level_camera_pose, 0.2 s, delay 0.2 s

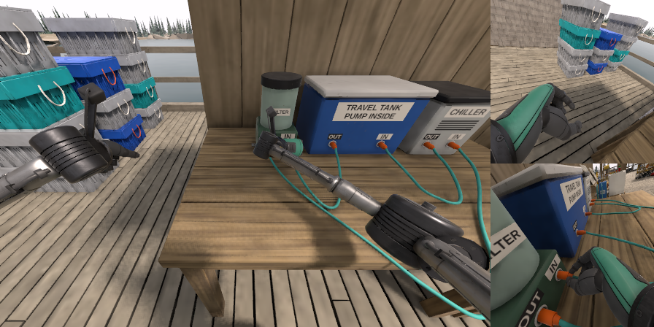R 165 356 546, 2 63 78, 100 0 -2, 0, tips 15 43 123, 15 65 127, 7 44 70, -10 41 62, -22 40 56. L -317 255 358, 14 67 73, 98 -1 -18, 16, tips 15 -25 124, 16 -69 125, 6 -43 74, -10 -41 66, -21 -39 59. Base. Head 0 30. Camera 423, 0 63 78, 100 0 0
R541589387502563578600500498000t500500500i500500500m500500500r500500500l500500500 L421564339514567573598499482016t500500500i500500500m500500500r500500500l500500500 B500500500 E500500

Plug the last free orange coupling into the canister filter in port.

R541589386502562578600500498000t501507498i502484496l501500499 L420564340514567573598499482016
